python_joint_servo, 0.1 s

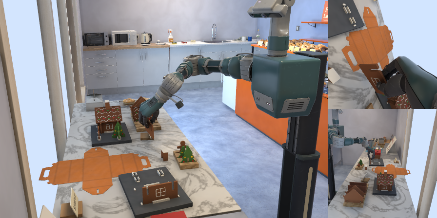R joints 83 62 -91 122 44 -81 38, 512 -249 156, 1 -48 -88, 96 26 -13, 1, tips 15 38 124, 21 55 126, 4 53 125, -13 50 122, -28 50 110. Torso joints 749. Base. Camera 730 1060 630, -21 -93 -29, -97 22 -2
arm.servo_j([1.440, 1.087, -1.587, 2.127, 0.767, -1.414, 0.665])
arm.gripper.move(0.001)
arm.move_thumb(0.015, 0.038, 0.124)
arm.move_index(0.021, 0.055, 0.126)
arm.move_middle(0.004, 0.053, 0.125)
arm.move_ring(-0.013, 0.050, 0.122)
arm.move_little(-0.028, 0.050, 0.110)
torso.move(0.749)
base.move(0.000, 0.000, 0.000)

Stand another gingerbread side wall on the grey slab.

arm.servo_j([1.433, 1.057, -1.590, 2.143, 0.759, -1.335, 0.576])
arm.gripper.move(0.000)
arm.move_thumb(0.014, 0.052, 0.119)
arm.move_index(0.020, 0.045, 0.122)
arm.move_middle(0.004, 0.050, 0.124)
arm.move_ring(-0.012, 0.047, 0.121)
